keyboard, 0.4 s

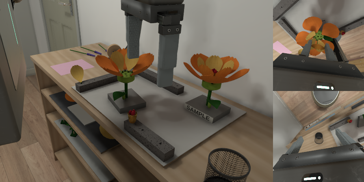R 18 128 336, 0 100 0, -37 0 93, 110. L 3 201 785, -12 99 1, -5 0 -100, 44. Base. Camera 1371, 0 47 88, 100 -1 0

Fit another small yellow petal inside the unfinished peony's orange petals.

L> d7 f48 s7 e3 x1
